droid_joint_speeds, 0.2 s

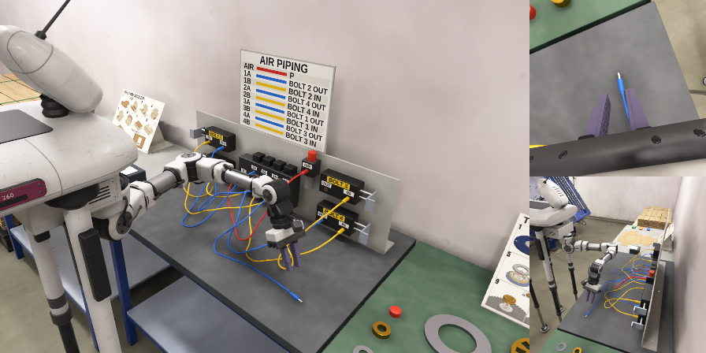R joints -20 89 84 113 -94 -72 6, 592 -362 964, -7 -41 -91, -99 15 0, 23. Torso joints 649. Base. Camera -150 -853 1705, 69 57 -46, 65 -76 4

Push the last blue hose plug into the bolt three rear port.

[0.01, -0.09, 0.09, 0.00, 0.11, 0.07, 0.01, 0.79, 0.000, 0.000, 0.000, 0.00]
